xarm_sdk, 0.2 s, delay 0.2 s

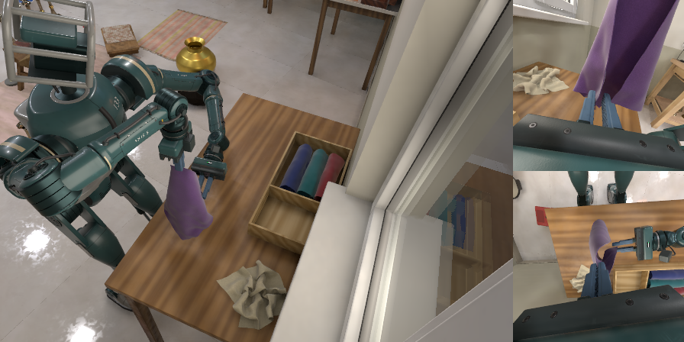R 381 -31 362, 0 0 -100, -18 98 0, 2. L 399 34 162, 17 -96 -24, -99 -17 -1, 14. Base. Camera 780 -563 1102, -21 62 -76, 92 39 6
right.set_servo_cartesian([381.4, -30.5, 362.0, -179.8, -0.2, -169.8])
right.set_gripper_position(16)
left.set_servo_cartesian([399.2, 34.3, 161.9, -178.3, -76.3, -81.9])
left.set_gripper_position(105)
base.move(0.0, 0.0, 0.0)

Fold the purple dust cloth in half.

right.set_servo_cartesian([381.2, -30.7, 362.1, -179.8, -0.2, -169.8])
right.set_gripper_position(23)
left.set_servo_cartesian([399.3, 34.4, 161.7, -178.3, -76.3, -81.9])
left.set_gripper_position(33)
base.move(0.0, 0.1, 0.0)
